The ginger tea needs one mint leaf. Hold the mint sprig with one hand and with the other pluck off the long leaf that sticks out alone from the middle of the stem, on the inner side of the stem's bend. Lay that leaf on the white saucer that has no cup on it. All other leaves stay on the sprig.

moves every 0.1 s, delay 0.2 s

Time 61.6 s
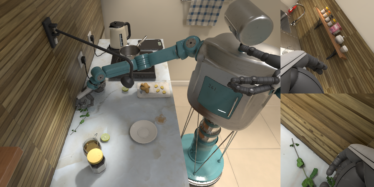C544 R415702426505597474402500479008t518531607i518564608m506543574e500657479 L559565344411497545544472585096t515512623i521394624m504394625e647614311

R500511500
R499507500
R500504500
hold
R500502500
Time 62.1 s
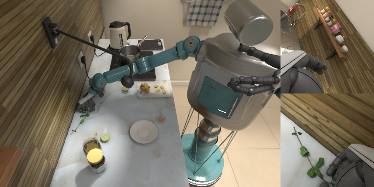C544 R415711426505596474402500480008t518531607i518564608m506543574e501660476 L559565344411497545544472585096t515512623i521394624m504394625e647614311

Rt500499500
hold
hold
hold
Rt500505500i500495500
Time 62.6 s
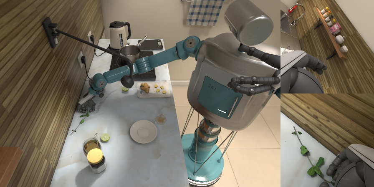C544 R415711426505596474402500480008t518531606i518564608m506543574e501660476 L559565344411497545544472585096t515512623i521394624m504394625e647614311

hold
Ri501495500
Ri501495500
Ri501495500
Rt500501500i500495500
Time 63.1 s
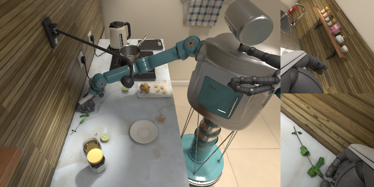C544 R415711426505596474402500480002t518535606i518559608m506543574e501660476 L559565344411497545544472585096t515512623i521394624m504394625e647614311

Rt500502500i500495500
Rt500503500
Rt500503500
Rt500504500i500500499
Rt500504500
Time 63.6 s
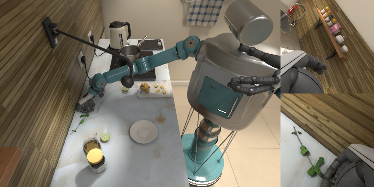C544 R415711426505596474402499480000t518537606i519553608m506543574e501660476 L559565344411497545544472585096t515512623i521394624m504394625e647614311

Rt500504500
Rt500500499i500498499
Rt500500499i501497499m500500497
hold
Rm500500497
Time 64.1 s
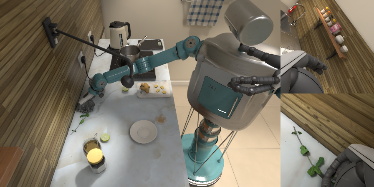C544 R415711426505596474402500480000t518541606i519553608m506543574e501660476 L559565344411497545544472585096t515512623i521394624m504394625e647614311

Ri500498499m500500497
Rm500500497
hold
R500499500m500500498
R500495500
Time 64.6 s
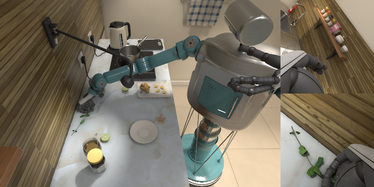C544 R415711426505596474402500480000t518540606i519552607m506544569e501660476 L559565344411497545544472585096t515512623i521394624m504394625e647614311

R500492500
R500490500
R500489501
R500488500
R500487500
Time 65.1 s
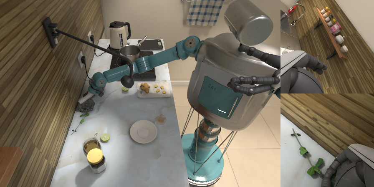C544 R416709426505597474402500480000t518540606i519552607m506544567e501659477 L559565344411497545544472585096t515512623i521394624m504394625e647614311

R500485500
R500488500
R500494500
hold
R500500500
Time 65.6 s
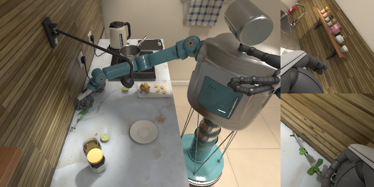C544 R416702426505596474402500480000t518540606i519552607m506544567e500657479 L559565344411497545544472585096t515512623i521394624m504394625e647614311

hold
Lm500502500
Li498500500m500519499
Li496500500m500544485
Li495500500m501554462
Lm502540457
Li498500500m502517470
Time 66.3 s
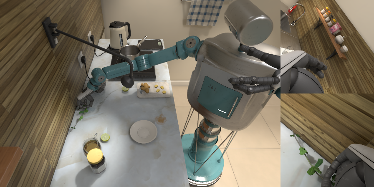C544 R416702426505596474402500480000t518540606i519552607m506544567e500657479 L559565344411497545544472585091t515512623i519395624m504417622e647614311

Lm501504488
Lm500501494
Li500501500m500500495
R505498500500499502500t501504498i501496498 L497506503500502498500t500494501i500506501
R512495500499496505500t501505498m500501498 L492516509499504496500t500489501i500511501
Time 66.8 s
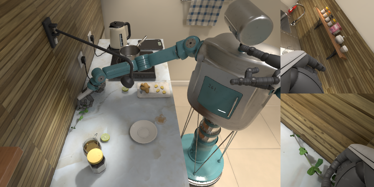C544 R416702426505596474402500480000t518540606i519552607m506544567e500657479 L559565344411497545544472585072t515512623i516395624m506456578e647614311

R520492500498494507500i501495497m500500497 L486527516498507494500t500488501i500514501
R526490500497492509500t500503498i500497498m500500497 L481535520497509492500t500487500i500514500
R532488500497490511500t500504498i500496498m500501498e514498545 L478540522497511491500t500488500i500513500
R537487500496489513500 L478542523497511490500t500487500i500512500
R540486499496488513500t501505497i501495497m500501499 L478543523497511490500t500487500i500512500
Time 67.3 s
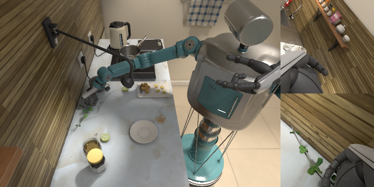C544 R423698426497596472404489473000t518540606i520552608m507544564e504660492 L554575350415505553549470582049t515498624i516411625m506456574e644618311

R540485499496487513500 L478543524497511490500t500489500i500512500
R540485499496487513500t501506497 L477542524497511490500t500491500i500512500
R540486499496487514500 L477542523497511490500t500491500i500510500
R540487499496487514500 L477543523497512490500t500491500i499505500
R540489499496487513500 L477543524497512490500t500500499i500502500
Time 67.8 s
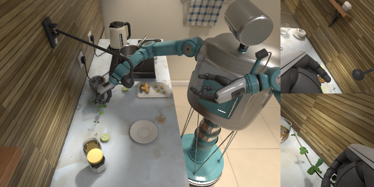C544 R443691425481591464418465455000t518540606i519551608m507545563e513654514 L542599363431523568559465572022t515480624i516430625m506456574e634625312

R539492499496488513500 L477542524496511491500t500496499i500507499m500500498
R539494500497488514500 L477542524496510491500t500496500i500502500m500500501
R539495501497488514500 L477542523497511490500t500497500m500500501
R538497501496487514500 L477543524497511490500t500497500m500500501
R538498500496487514500 L477543524497511491500i500503499m500500499
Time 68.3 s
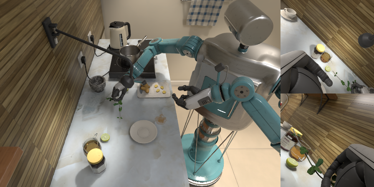C544 R464684424468581452443443442000t518540606i519551608m507545563e526656526 L531622376452538579567457561010t515473624i516439625m506457573e621632317

R539499500496488513500 L477543524497511491500i500499500m500500499
R539499500496488513500 L477543524497511490500m499500500
R538499499497487514500 L477543524496510490500m500500501
R535499499497488513500 L477542524496510491500
R532499500497490511500 L477542524497510491500
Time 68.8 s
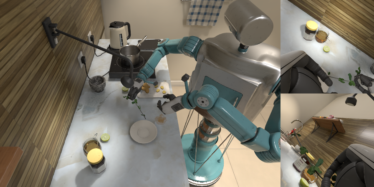C544 R483683424461570440470429437000t518540606i519551608m507545563e542661533 L521644388475548584570449550007t515470624i516438625m506457574e606638327

R527499500497491509500 L480538522497509492500
R521500500498492507500 L484531518497508493500e479493525
R514500500499495505500 L489519511e487489515
R506500499499498502500 L495507503499501499500
R502500499 L500501500500500500500
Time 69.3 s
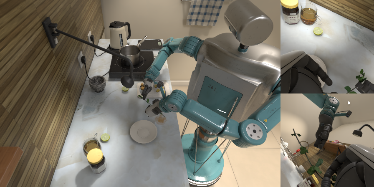C544 R500682424460557428500422438000t518540606i519551608m507545563e550661536 L509667402502555583569439539008t515470624i516437625m506456575e592639342

hold
hold
L500504506e499497500
L500510516e496493503
L500514522e495492506
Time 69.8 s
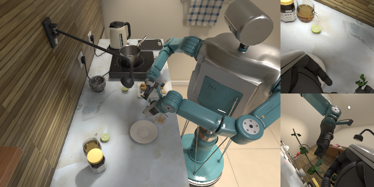C544 R502681423460555427503421439000t518540606i519551608m507545563e551661536 L508669403503556583569438539008t515470624i516437625m506456575e591637344

L500514521e495495507
L501512517
L501509512
L500506508
L500504506
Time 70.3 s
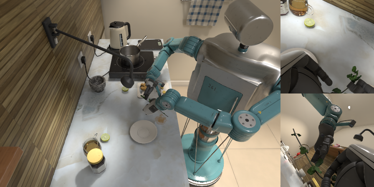C544 R502681423460555427503421439000t518540606i519551608m507545563e551661536 L508675412503556583569438539008t515470624i516437625m506456575e589635347

hold
L500501501
hold
hold
Lt500501500
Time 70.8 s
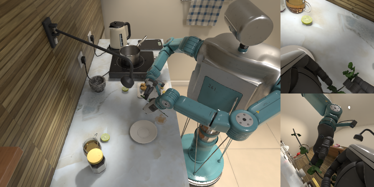C544 R502681423460556427503421439000t518540606i519551608m507545563e551661536 L508677415503556583569438539008t515470624i516437625m506456575e588636348

Lt500496500i500505500
hold
Li501505500
Lt500497500i501505500
Lt500497500i501505500
Li500505500
Lt499497501i500505500
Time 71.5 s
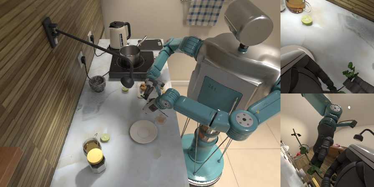C544 R502681423460556427503421439000t518540606i519551608m507545563e551661536 L508677415503556583569438539001t516466624i516443626m506456575e588636348

Lt499497500
Lt500496500
Lt500499500
Lt501495499i501504499m500500498
Lm500500497
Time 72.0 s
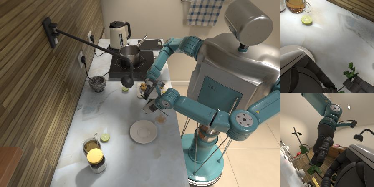C544 R502681423460556427503421439000t518540606i519551608m507545563e551661536 L508677415503556583569438539000t515462625i517449625m506456575e588636348

Lt501494498i501505498m500500497
L501499501t500490497i501508497m500500497
Lt501489496i502511496m500500497
L502498501t501489496m500500497
L503498502m500500497
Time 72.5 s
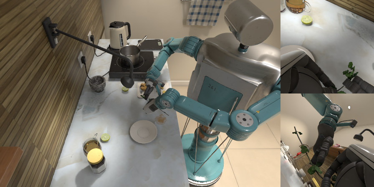C544 R502681423460556427503421439000t518540606i519552608m507545563e551661536 L509677415503556583569438539000t515461624i517450625m506456571e588636348

L503497503i501511496m500500497
L503497503
L502497502m500500497
L502497502
L503497502
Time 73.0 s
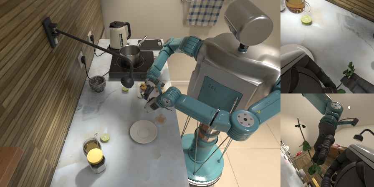C544 R502681423460555427503421439000t518540606i519551607m507545563e551661536 L510676416503556583569438539000t515461624i518451625m506456566e588635347

L503498502t503489497m500499498
L502498501
hold
L500500500
Lt504489496
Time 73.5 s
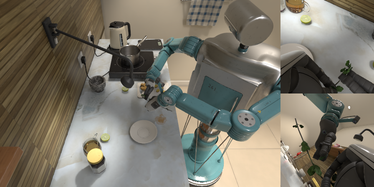C544 R502681423460556427503421439000t518540606i519551607m507545563e551661536 L511674417503556583569438539000t514461624i518451625m506455563e589635347

hold
L500498497
L500494492
L499494485499500502500
L498497480499500505500
L496504478498500509500t505489496
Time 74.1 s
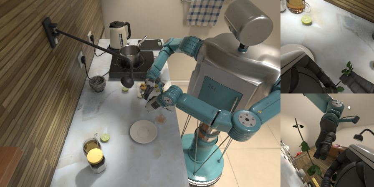C544 R502681423460555427503421439000t518540606i519551607m507545563e551661536 L511673415503556583569438539000t514461624i518451625m506455563e589634346

L494513477497500513500
R496501500501501499500t500506496i501496498 L493520477496500516500
R489501500502504496500 L493522476496500517500
R482502500503506494500 L493525476496500518500
R478502501504507492500 L493526477496500518500
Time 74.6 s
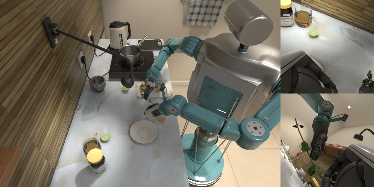C544 R501682424460556427502421438000t518540606i519551607m507545563e551661536 L508677404492559580579454541000t515461624i518451625m506455563e595638338

R473503501505509490500 L493527477496500518500
R469503501505511488500 L493527478496500518500
R467504500505511488500 L495526480497500516500
R466504500506511488500 L496521484497500513500
R465504501506512488500 L497513489498500508500
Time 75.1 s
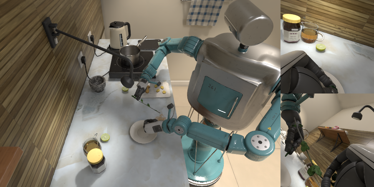C544 R489683424461568438480428434000t518540606i520551607m507545563e543659534 L504691391473559576589486543000t516461624i518451625m506455563e604650334

R465504501506512487500 L498505495
R466504500506511487500 L499501499500499501500
R466505500506511488500
R466505500506511488500
R465506500506511487500
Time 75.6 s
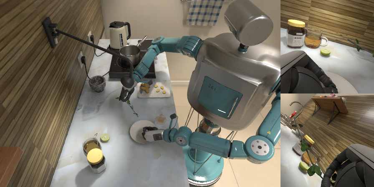C544 R472686425466581452454441434000t518540606i520551607m507545563e528654529 L502697386465557574590499543000t516461624i518451625m506455563e607657334

R465507501506512488500
R465507502506512489500e480499479
R465507502505512488500e485513477
R465508500505511488500e486520472
R464508500506511488500
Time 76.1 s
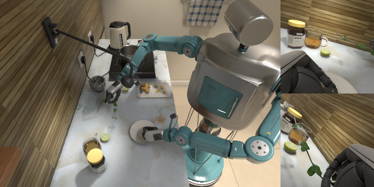C544 R452691426479593469427464442000t518540606i520551607m507545563e514646519 L502697386465557574590499544000t516461624i518451625m506455563e607657334

R465508499506511488500
R465508500505511488500
R464509500505511488500
R466509500506511489500
R470508500505510491500
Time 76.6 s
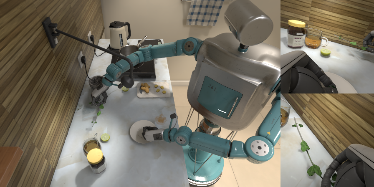C544 R434696427497598482411489456000t518540606i520551607m507545563e506656501 L502697386465557574590499544000t516461624i518451625m506455563e607657334

R475506501504508493500
R479505502504507494500
R485503501503505496500
hold
hold
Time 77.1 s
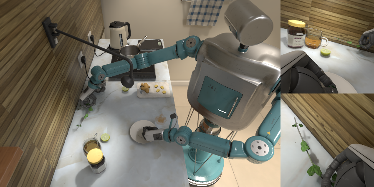C544 R420700427513599489405509471000t518540606i520551607m507545563e499654478 L502697387465557574590499544000t516461624i518451625m506455563e607657334

hold
hold
R499509500t500505496i500497499 L500508500t504490497i500507497
R500517500t500504497i500498500 L500514500t503492498i500506498
R500519500 L500515500t502492498i500505498
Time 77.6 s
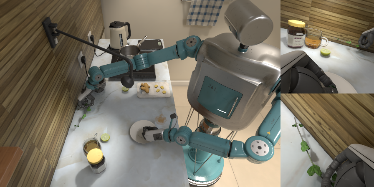C544 R419700427514598490404511473000t518540606i520551607m507545563e498653475 L502697386465557574590499544000t516461624i518451625m506455563e607657334

R499515500t500503498m500499501 L500511499t502492498i500503499m500500501
R500512500i500499500m500499502 L500508500t501493498m500500502
R501509500 L500506500m500500503
R500506500m500500502 L500504501i500503499
R499504500m500500502 L500503500
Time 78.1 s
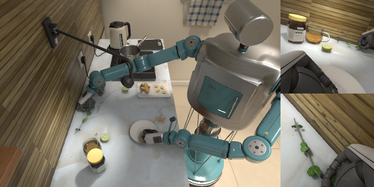C544 R418708427514598490404511473000t518540606i519551608m507545563e499655473 L502703386465557574590499544000t516462625i517451625m506455563e607660336

Rm500500502 Lm500501501
R500500500t500502498 Lt501494498m500501501
Rm500500501 Lm500500501
hold
Rt500502499 Lt501496499i501503499m500500501
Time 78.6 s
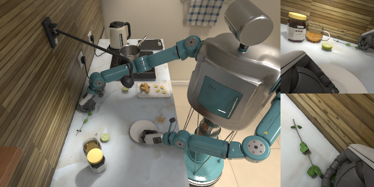C544 R418710427514599490404511473000t518540606i519551608m507544567e499655472 L502705386465557574590499544000t516462625i517450625m506456566e607660337

Rt500501500i500499500 Lt500499500i500501500m500501500
Rt500499500i500501500 Lt500501500i500499500m500500499
Rt500497500i499505500m500500502 Lt500501500m500500499
Rt500491501i499510500 Lt500502500i499498501
Rt500491500i499510500m500501503 Lt500502500i499497501
